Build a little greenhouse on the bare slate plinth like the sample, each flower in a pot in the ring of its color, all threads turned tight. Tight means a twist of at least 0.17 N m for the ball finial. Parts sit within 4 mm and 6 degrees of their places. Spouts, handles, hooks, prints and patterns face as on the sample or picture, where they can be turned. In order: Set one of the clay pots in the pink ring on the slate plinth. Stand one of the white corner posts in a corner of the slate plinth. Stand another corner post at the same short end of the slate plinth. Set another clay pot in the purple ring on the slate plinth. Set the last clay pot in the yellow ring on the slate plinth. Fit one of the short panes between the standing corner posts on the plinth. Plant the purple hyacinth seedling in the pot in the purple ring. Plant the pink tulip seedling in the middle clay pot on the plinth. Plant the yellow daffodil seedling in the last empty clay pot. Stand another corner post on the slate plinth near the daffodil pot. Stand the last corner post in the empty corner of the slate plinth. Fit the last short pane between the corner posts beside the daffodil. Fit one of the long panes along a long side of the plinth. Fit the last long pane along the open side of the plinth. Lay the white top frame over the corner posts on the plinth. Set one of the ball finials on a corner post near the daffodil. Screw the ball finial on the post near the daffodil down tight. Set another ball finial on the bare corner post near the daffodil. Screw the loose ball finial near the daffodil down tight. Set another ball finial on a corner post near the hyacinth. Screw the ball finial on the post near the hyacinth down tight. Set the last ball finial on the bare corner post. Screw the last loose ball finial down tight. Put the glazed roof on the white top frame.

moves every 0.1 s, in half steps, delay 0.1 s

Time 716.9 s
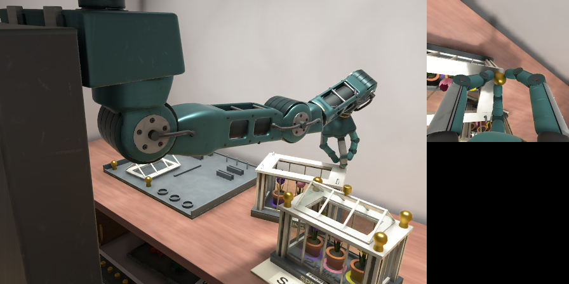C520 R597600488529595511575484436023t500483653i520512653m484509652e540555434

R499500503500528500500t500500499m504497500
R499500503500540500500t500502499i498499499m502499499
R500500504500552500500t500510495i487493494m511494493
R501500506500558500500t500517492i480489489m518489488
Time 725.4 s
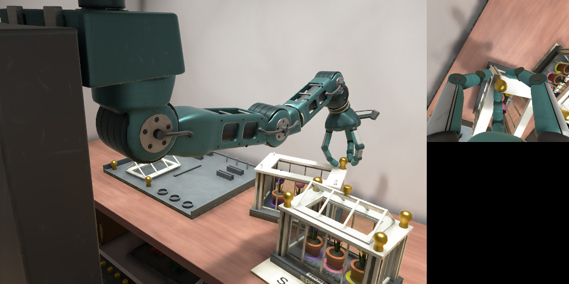C520 R600600488519596478439494421038t500476652i522513653m471516653e531561443

Rm504497500
Rm504497500
Rm504498500
R498498501498500501500m504498499
R495498499495496508500m504497499
R492496498492490510500
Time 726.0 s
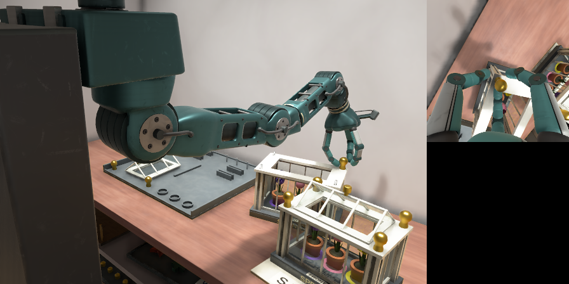C520 R600600488519596478439494421036t500475652i522513653m476514653e531560443

R492496498490478511500m504498499
R492498498489464509500
R493498497493454504500
R491498496498440501500m501500500
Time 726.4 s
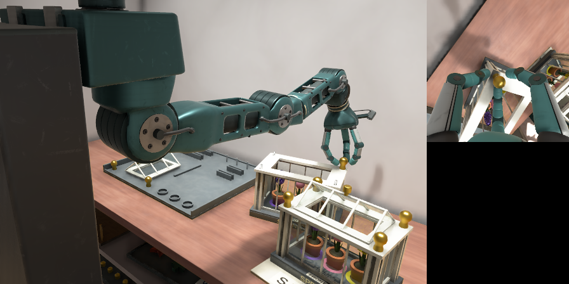C520 R598600487516595474453484413033t500475652i522513653m479512652e533553443

R490500495503424501500m499501500
R489500493503412501500
R489500493501406502500
R491498494501410502500
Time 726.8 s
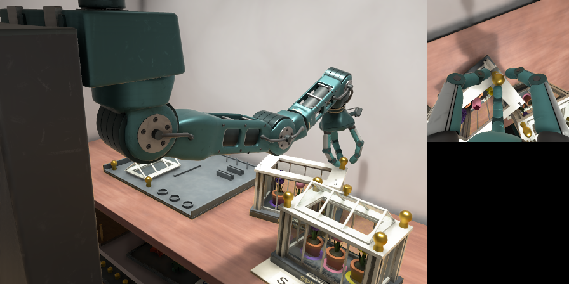C520 R596599487527595485502484401033t500475652i522513653m479512652e534566439

R495498496501424502500
R499500498501446502500
R500500500501472502500
hold
